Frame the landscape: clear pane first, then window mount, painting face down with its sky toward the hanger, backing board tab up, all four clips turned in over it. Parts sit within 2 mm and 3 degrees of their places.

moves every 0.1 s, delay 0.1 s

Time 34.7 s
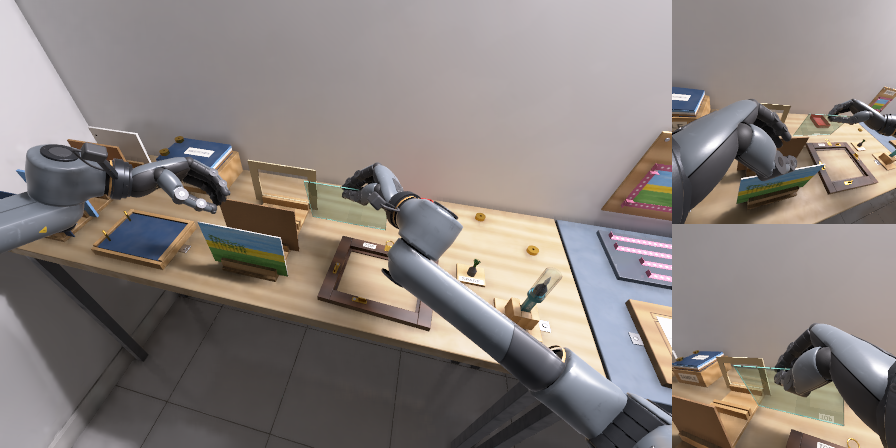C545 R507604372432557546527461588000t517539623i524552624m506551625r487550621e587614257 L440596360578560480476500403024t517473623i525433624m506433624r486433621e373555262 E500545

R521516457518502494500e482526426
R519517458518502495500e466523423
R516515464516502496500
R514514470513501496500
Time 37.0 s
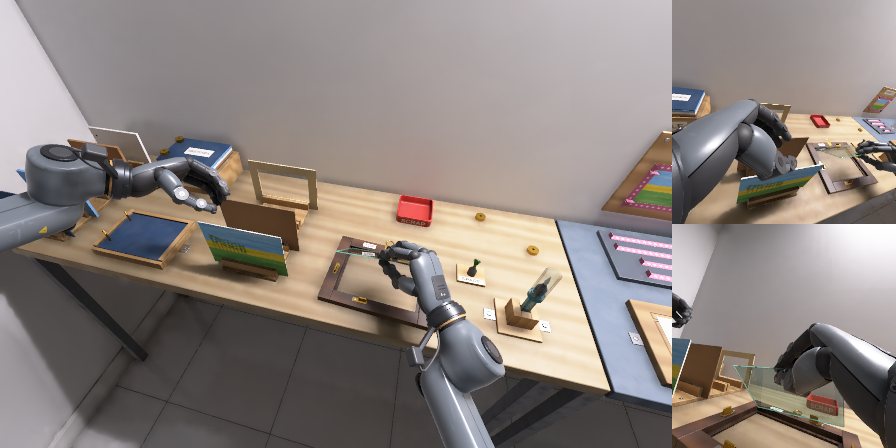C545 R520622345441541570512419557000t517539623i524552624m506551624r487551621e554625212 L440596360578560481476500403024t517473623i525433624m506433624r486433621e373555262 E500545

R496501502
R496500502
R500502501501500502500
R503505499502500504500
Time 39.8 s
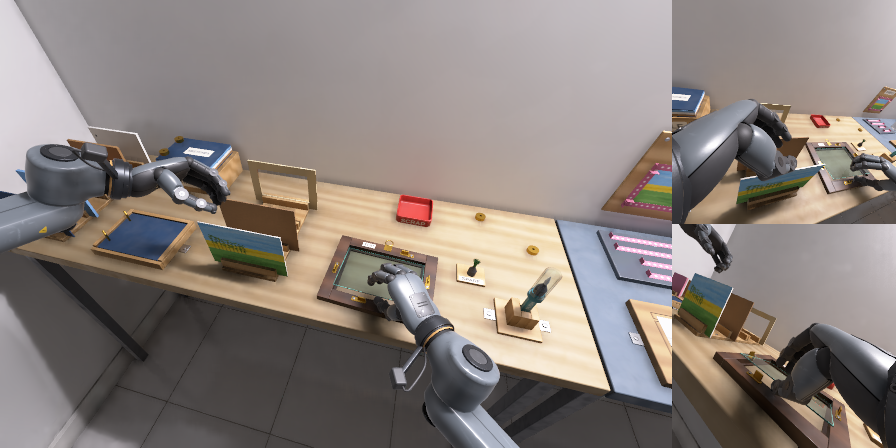C545 R517636337464573558486434573023t517526623i525566625m506566625r486566621e584618215 L440596360578560481476500403024t517473623i525433624m506433624r486433621e373555262 E500545

R498481494r500501500e521490509
R499474497t500501500e523489513
R499477498e518491512
R499485498e511494508
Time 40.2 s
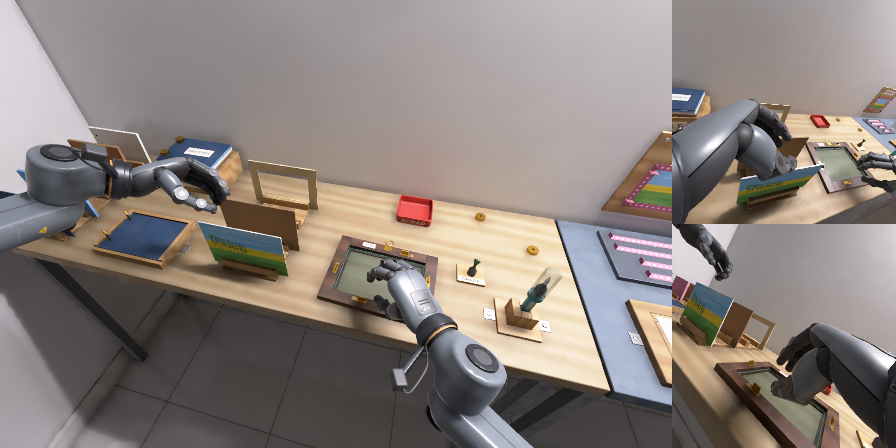C545 R516627334464573558485434573024t517526623i525567625m506567625r486567621e593614219 L440596360578560481476500403024t517473623i525433624m506433624r486433621e373555262 E500545

R499492499e505497504
R500497500500500499500e501499501
hold
hold
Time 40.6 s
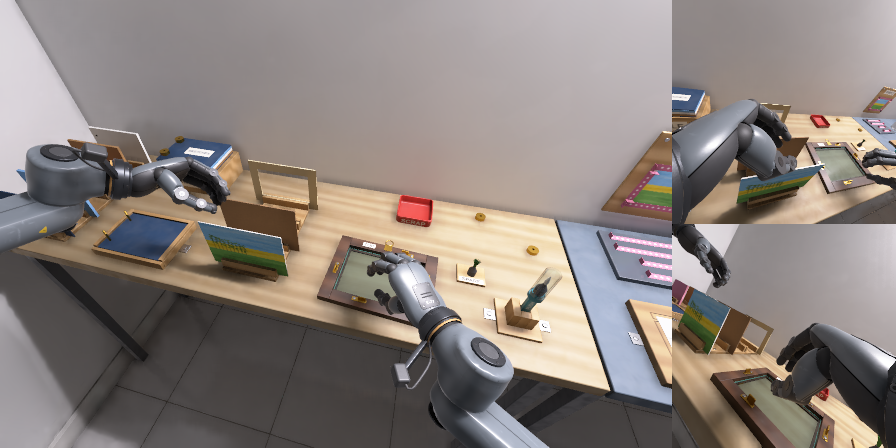C545 R516624334464573558485434573024t517526623i525567625m506567625r486567621e594613220 L440596360578560481476500403024t517473623i525433624m506433624r486433621e373555262 E500545

hold
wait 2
R495496509498500503500
R489491520495501505500
R483486530492502507500
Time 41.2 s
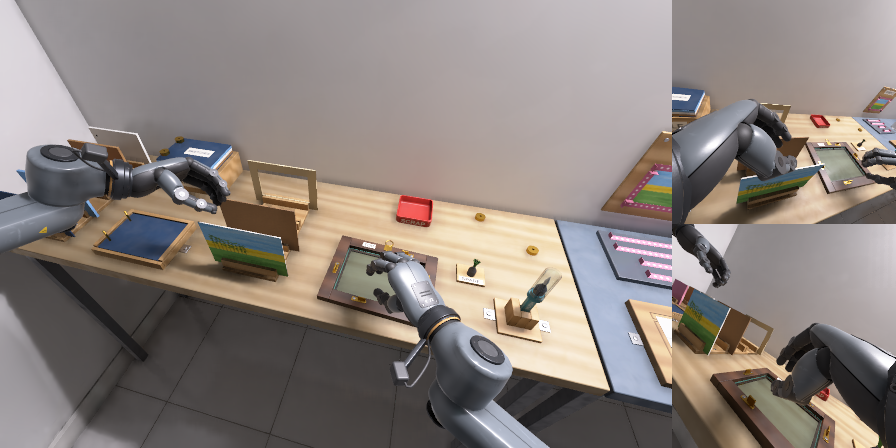C545 R514623337462573557487435575024t517526623i525567625m506567625r486567621e594614227 L440596360578560481476500403024t517473623i525433624m506433624r486433621e373555263 E500545

R478483536491502508500
R476480540490502509500e489501559
R476479541490503510500e485498557
R477480541490503510500
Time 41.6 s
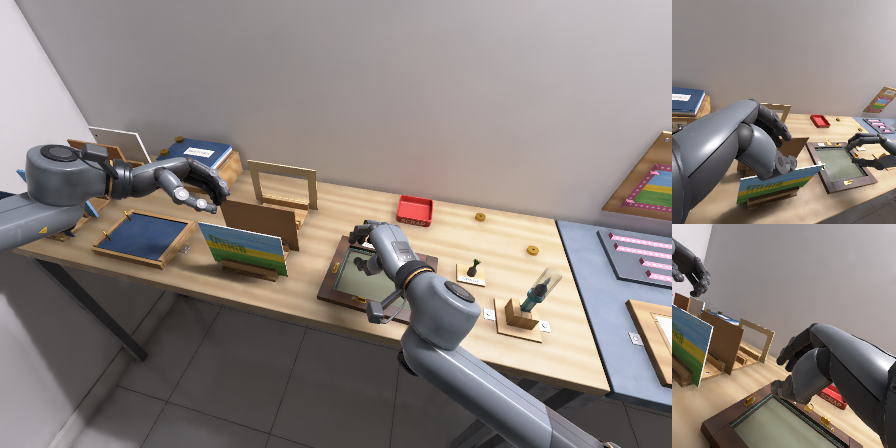C545 R504615353454575548497445584024t517526623i525567625m506567625r486567621e590614252 L440596360578560481476500403024t517473623i525433624m506433624r486433621e373555262 E500545

R477481541490503510500
R476483542489503510500
R475485543489503510500
R475488544490504511500
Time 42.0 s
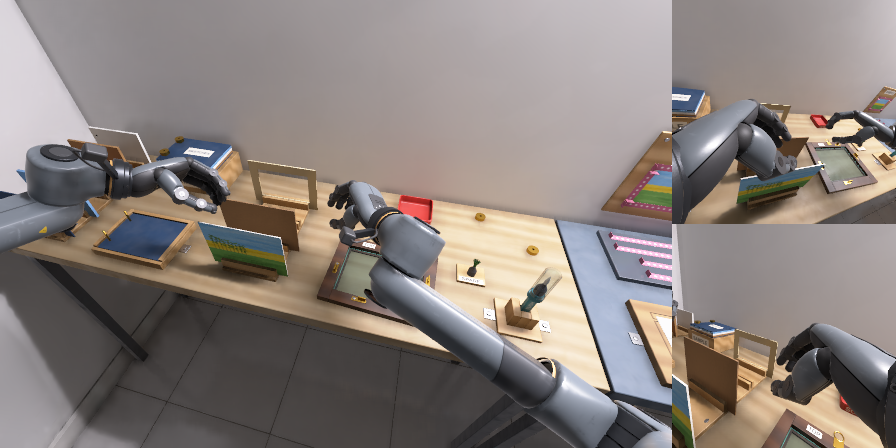C545 R493607371444574537508460591024t517526623i525567625m506567625r486567621e578611273 L440596360578560481476500403024t517473623i525433624m506433624r486433621e373555262 E500545

R475492545489504511500e467486536
R475496545489504511500e467482535
R476499545489504511500
R477502543490503511500
